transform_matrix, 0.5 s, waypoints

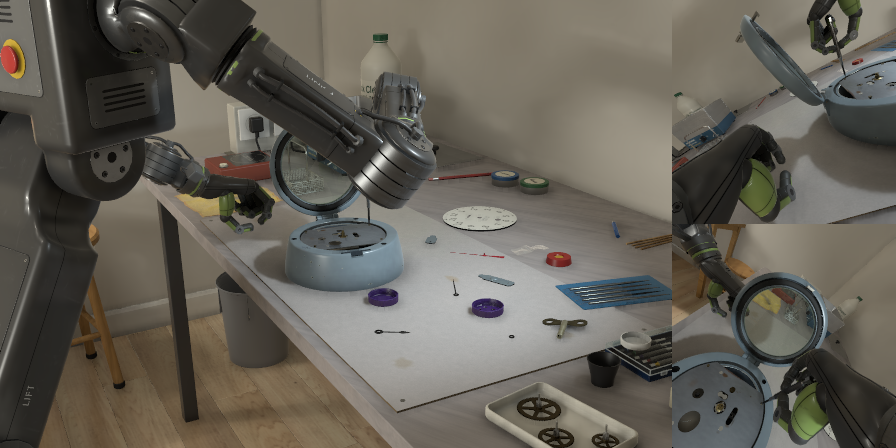R 505 -149 122, 5 4 -100, 58 81 7, 0, tips 18 36 106, 19 54 108, 7 45 62, -10 43 55, -22 42 50. L 450 77 25, 22 -29 -93, -91 29 -31, 3, tips 17 -34 107, 18 -60 107, 6 -43 74, -10 -40 66, -21 -39 59. Base. Camera -620 -997 554, 73 60 -33, 62 -78 -4
right matrix: -0.813 0.580 0.050 0.505 0.582 0.812 0.045 -0.149 -0.015 0.066 -0.998 0.122; gripper: 0.000; thumb: 0.018 0.036 0.106; index: 0.019 0.054 0.108; middle: 0.007 0.045 0.062; ring: -0.010 0.043 0.055; little: -0.022 0.042 0.050
left matrix: -0.360 -0.906 0.223 0.450 -0.911 0.290 -0.292 0.077 0.200 -0.308 -0.930 0.025; gripper: 0.003; thumb: 0.017 -0.034 0.107; index: 0.018 -0.060 0.107; middle: 0.006 -0.043 0.074; ring: -0.010 -0.040 0.066; little: -0.021 -0.039 0.059
base: 0.000 0.000 0.000

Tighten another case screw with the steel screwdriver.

right matrix: -0.034 0.997 0.065 0.504 0.999 0.035 -0.017 -0.151 -0.019 0.065 -0.998 0.122; thumb: 0.019 0.048 0.100; index: 0.021 0.042 0.100; middle: 0.007 0.045 0.063; little: -0.022 0.042 0.051
left matrix: -0.359 -0.906 0.223 0.450 -0.911 0.290 -0.292 0.078 0.200 -0.308 -0.930 0.026; middle: 0.006 -0.043 0.073
